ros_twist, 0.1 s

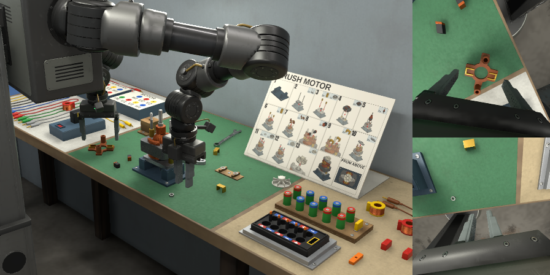R 300 -271 974, 0 0 -100, 23 -97 0, 25. L 313 221 928, 1 -1 -100, -79 61 -1, 98. Base. Camera -483 -1360 1678, 57 72 -40, 79 -61 1

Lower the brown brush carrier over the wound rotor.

right_twist: {linear: {x: 0.000, y: 0.000, z: 0.000}, angular: {x: 0.00, y: 0.00, z: 0.00}}
right_gripper: {position: 0.025}
left_twist: {linear: {x: 0.004, y: 0.002, z: -0.083}, angular: {x: 0.00, y: 0.00, z: 0.00}}
left_gripper: {position: 0.098}
cmd_vel: {linear: {x: 0.000, y: 0.000}, angular: {z: 0.00}}
